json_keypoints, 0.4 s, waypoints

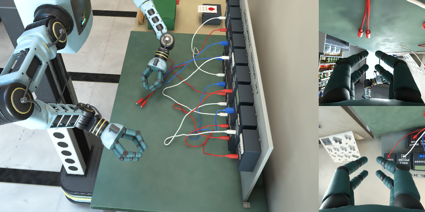R 354 -421 226, 87 -32 -37, 35 94 0, 18, tips 19 -17 131, 19 17 131, -19 17 131, -19 -17 131. L 342 3 93, -31 -79 -52, 93 -37 0, 13, tips 19 15 131, 19 -15 131, -19 -15 131, -19 15 131. Base. Camera 465 -967 1112, -5 64 -76, 100 8 0
{"right": {"points": [249.2, -382.7, 271.0, 347.0, -438.9, 226.0, 360.1, -403.5, 226.2], "thumb": [18.6, -16.7, 130.9], "index": [18.6, 17.3, 131.1], "middle": [-18.6, 17.0, 131.1], "ring": [-18.6, -17.0, 131.2]}, "left": {"points": [379.2, 98.3, 155.7, 357.1, -2.8, 92.7, 326.0, 9.4, 92.8], "thumb": [18.6, 14.8, 131.3], "index": [18.6, -14.8, 131.3], "middle": [-18.6, -14.8, 131.0], "ring": [-18.6, 14.7, 131.2]}, "base": [0.0, 0.0, 0.000]}

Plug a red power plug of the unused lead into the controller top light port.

{"right": {"points": [249.1, -382.8, 270.9, 346.7, -439.7, 225.9, 360.3, -403.1, 226.0], "index": [18.6, 17.4, 131.1], "middle": [-18.6, 16.3, 131.2], "ring": [-18.6, -17.1, 131.1]}, "left": {"points": [365.4, 68.9, 154.4, 345.6, -21.2, 75.8, 314.2, -8.0, 76.0], "thumb": [18.6, 15.1, 131.3], "index": [18.6, -15.1, 131.3], "middle": [-18.6, -15.2, 130.9], "ring": [-18.6, 14.8, 131.1]}, "base": [-0.1, 0.0, 0.000]}
